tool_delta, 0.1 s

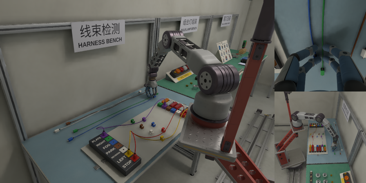R 144 706 1366, 3 100 2, -72 1 69, 12, tips 18 -14 146, 18 14 147, -18 14 147, -18 -5 142. Base. Camera 1527, 1 44 90, 100 -3 0

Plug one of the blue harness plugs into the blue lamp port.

R501496498500501500499t501499501i500499500m500500501r500483509 B500500500
